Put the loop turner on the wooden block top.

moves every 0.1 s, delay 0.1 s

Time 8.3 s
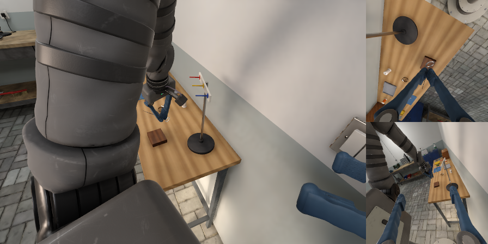C540 R546547281440528575580528553124e600611221 L479600373494596526421512439000e493469308

L492546504515510518500
L496550503513509515500e558551540
L497551502511507512500e573566532
L498544500508505508500e568564520
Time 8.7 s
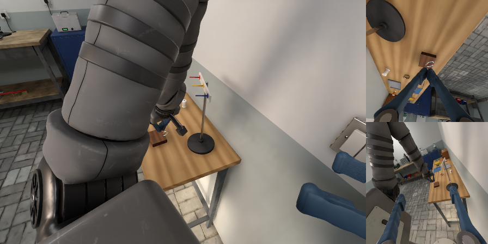C540 R545547281440528575580528553124e600610221 L476615375478588543414504449000e506480320

L500533499505504505500e555554509
L500520498e533534503
Le516517500
hold
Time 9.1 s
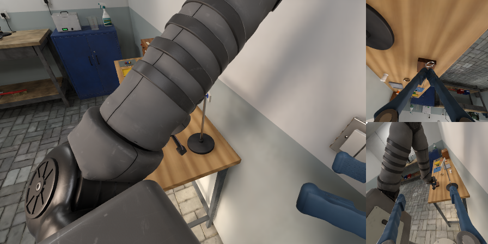C540 R545547281440528575580528553124e600610221 L476627375474582551411500454000e526498325

hold
hold
hold
L500506501
L501513501e512518503
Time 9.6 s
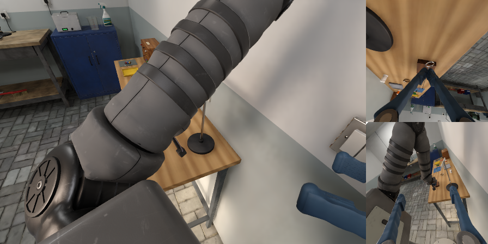C540 R546547281440528575580528553124e600611221 L476628375474582551411500454000e527500325

L501519501e519528504
L501522501e522533503
L501521501
L500519500
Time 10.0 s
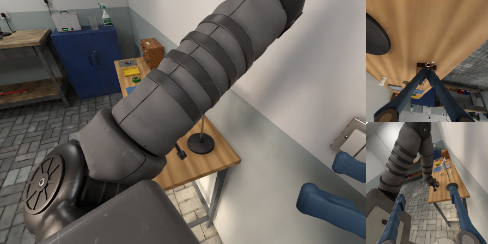C540 R545547281440528575580528553124e600611221 L476633375474582551411500454000e532507326

L500515500e512521502
L500511500e510518500
L500507500e508512498
Le503506499
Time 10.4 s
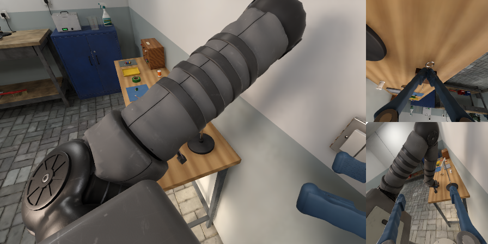C540 R546547281440528575580528553124e600611221 L476638375474582551411500454000e536515327

Le501502500
hold
hold
L500500500500500500510
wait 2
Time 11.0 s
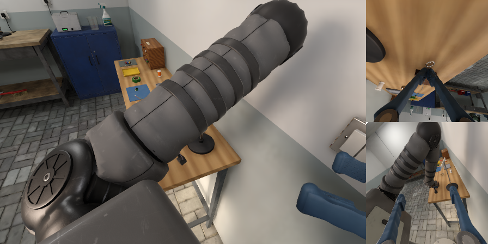C540 R546547281440528575580528553124e600611221 L476639375474582551411500454000e537516327

hold
hold
hold
L500497500
L500493500e494489499
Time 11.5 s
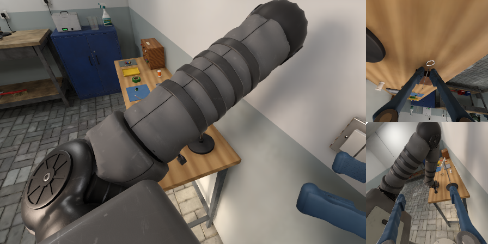C540 R545547281440528575580528553124e600611221 L476639375474582551411500454016e537516327

L499483500498500499540e486474498
L497471501497500498540e475457497
L493459503495500498540e461441494
L488450506494500497540
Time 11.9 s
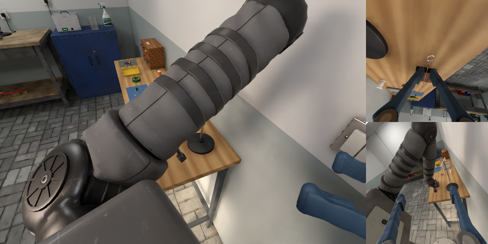C540 R545547281440528575580528553124e600611221 L476634375475583550411500454021e533509326

L483448508494500497540
L480452510495500498540
L480461509496500499540
L484472508498500500529
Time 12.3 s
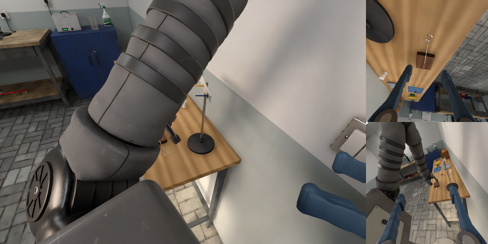C540 R545547281440528575580528554124e600611221 L471618377478587545411501454095e515487323

L489483505
L494492503500499500500
hold
hold
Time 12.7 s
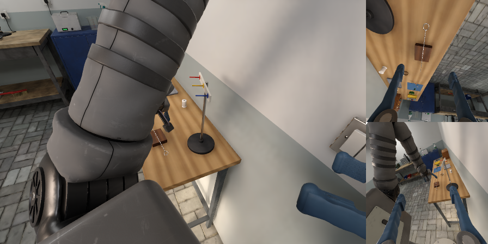C540 R546547281440528575580528553124e600611221 L467611379478588543411500454124e506480321

hold
hold
hold
hold
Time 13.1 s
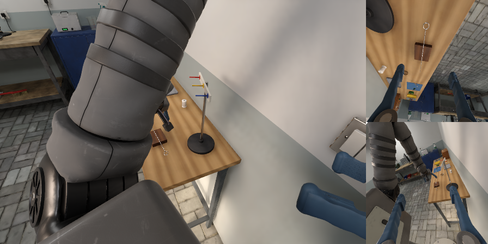C540 R545547281440528575580528553124e600611221 L467611380478588543411500454124e506480321

hold
hold
hold
hold
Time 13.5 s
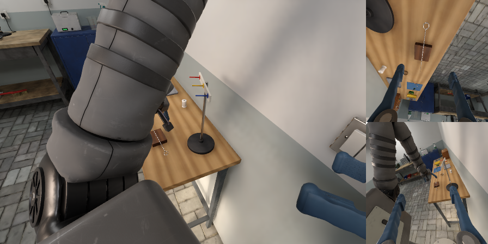C540 R545547281440528575580528553124e600611221 L467611380478588543411500454124e506480321

done
